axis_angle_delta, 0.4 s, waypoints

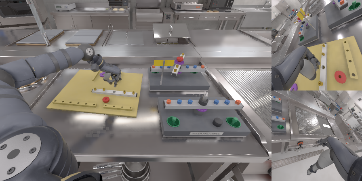R 458 -329 351, 0 0 -100, 100 0 0, 96, tips 15 -12 123, 21 106 124, 4 106 125, -13 107 122, -28 104 102. L 466 516 69, 0 0 -100, -89 46 0, 0, tips 21 -44 81, 17 -47 124, 6 -44 74, -10 -40 66, -22 -39 60. Base. Head 41 39. Camera 114 56 500, 58 51 -64, 66 -75 0

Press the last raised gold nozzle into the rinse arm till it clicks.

right position: 0.0 0.1 -0.1
left position: -3.6 5.5 -1.0; rotation: 0.69 0.21 0.70 0.3; thumb: 0.1 0.0 0.0; index: -0.1 -0.1 0.0; middle: 0.0 0.0 0.0; ring: 0.0 0.0 0.0; little: 0.0 0.0 0.0
base: 0.0 0.0 0.0
